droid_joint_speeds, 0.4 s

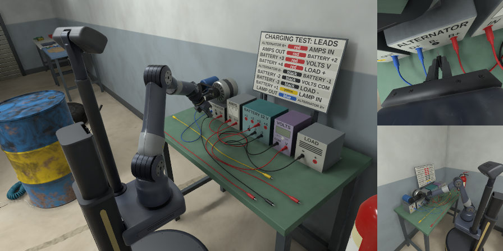R joints -32 34 80 -24 42 46, 576 250 49, 50 0 -86, 1 -100 1, 11. Torso joints 398. Base. Camera -215 -815 723, 45 75 -48, 82 -56 -10

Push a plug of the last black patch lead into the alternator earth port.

[0.05, 0.08, -0.13, 0.06, 0.04, -0.07, 1.00, 0.000, 0.000, 0.000, 0.000]
